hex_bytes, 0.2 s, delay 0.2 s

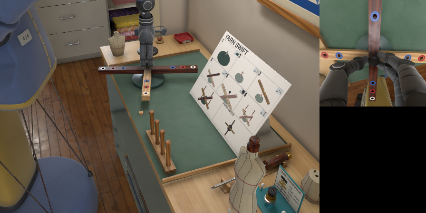R -68 751 1346, -1 100 0, -4 0 -100, 21, tips 0 -22 176, 15 21 177, -15 22 178. Camera 862, -1 60 80, 100 2 0

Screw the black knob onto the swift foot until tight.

8168007FF811811CA3F69800800800800800800800800800
